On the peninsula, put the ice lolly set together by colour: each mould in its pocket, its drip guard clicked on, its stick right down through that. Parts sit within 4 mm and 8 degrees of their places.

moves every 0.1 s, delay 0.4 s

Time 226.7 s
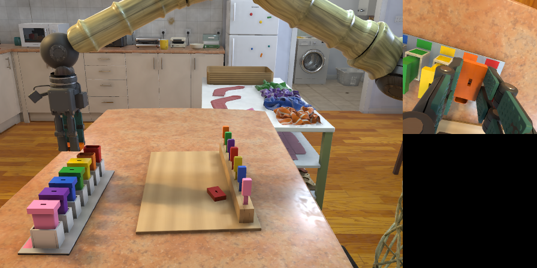C519 R415579464501600499502501600030e523477493

R511503501492500495500
R509501502494500496500
R506502500496500498500
R503504499
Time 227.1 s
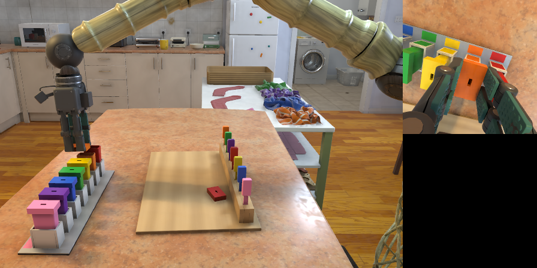C519 R419580464506599490502510599030e524477499

R503503497
R504501496
R504499496
R503499497501500500500
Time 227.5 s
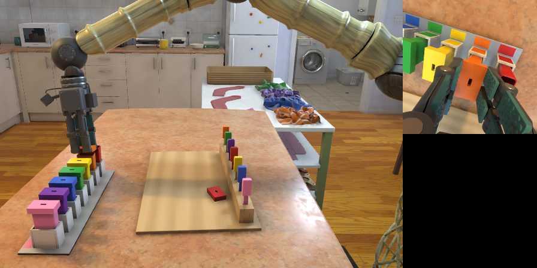C519 R422582465510598482503518598030e524479506

R502501498504500502500
R502503498507500504500
R502502498508500505500
R502500499508500505500
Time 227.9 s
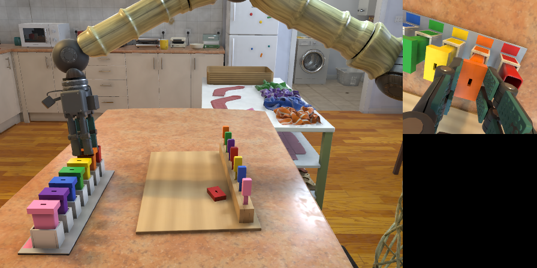C519 R423582464510598482503517598030e524479506

R501501500507500505500
R500502500506500504500
R500505500
R501508500
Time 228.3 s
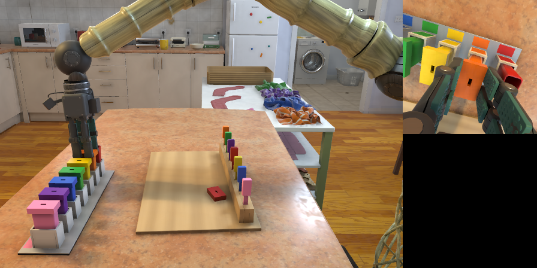C519 R424584463504600492502508600030e525475500

hold
R500508501
hold
hold
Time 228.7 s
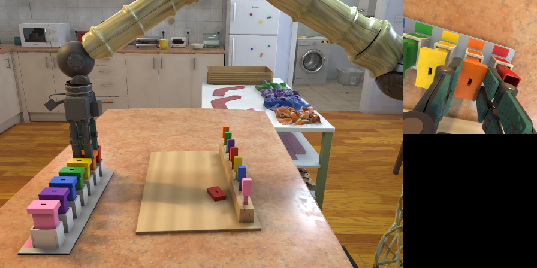C519 R424584463500600499502501600030e526472495

R501504501
R501501501500500500510
R500500500500500500508
hold
hold
